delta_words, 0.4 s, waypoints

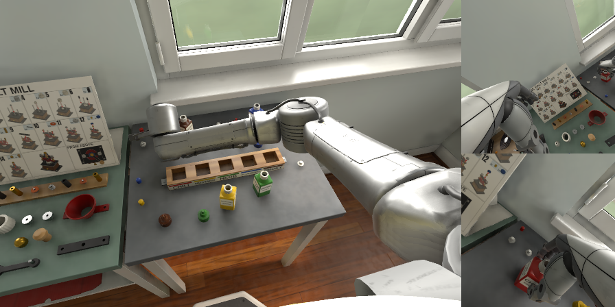R -217 599 524, 0 100 0, -29 0 96, 46, tips 14 21 134, 25 84 136, 6 83 135, -11 43 70. L -586 176 184, 0 100 0, 23 0 -97, 104, tips 9 10 133, 25 -112 135, 7 -113 135, -11 -113 131. Base. Head -13 51. Camera 658, 0 78 63, 100 0 0

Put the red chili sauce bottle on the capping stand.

R up 1 tipaway 0 close 5t500499501i500493500m500495500r500500501 L right 0 tipaway 0 B500500500
